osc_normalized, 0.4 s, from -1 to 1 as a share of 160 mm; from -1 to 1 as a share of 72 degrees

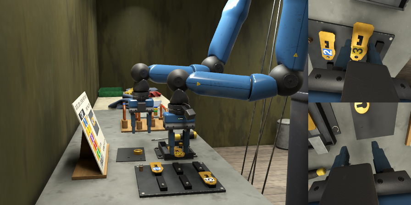R 526 -107 77, 0 0 -100, 100 -1 0, 50. L 426 131 61, 0 1 -100, -100 1 0, 35. Base. Camera 625 1065 356, -13 -98 -14, -99 13 -1

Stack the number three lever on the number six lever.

[0.000, 0.000, 0.000, 0.000, 0.000, 0.000, -0.06, -0.055, -0.618, -0.004, 0.000, 0.000, 0.000, 1.00, 0.000, 0.000, 0.000]
